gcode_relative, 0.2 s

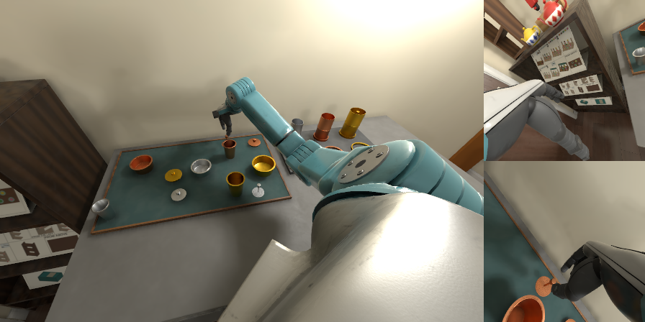R 566 -511 884, 0 0 -100, 91 -42 0, 17, tips 15 25 124, 15 69 125, 7 43 74. L 516 257 1015, 0 0 -100, -100 0 0, 96, tips 15 12 123, 21 -106 124, 4 -106 125. Base. Head -52 45. Camera 133 -64 1328, 44 -55 -71, -79 -62 0

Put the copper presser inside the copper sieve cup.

T1 G91 G1 X-0.3 Y0.4 Z-0.9 A0.0 B0.0 C0.0 S16.9
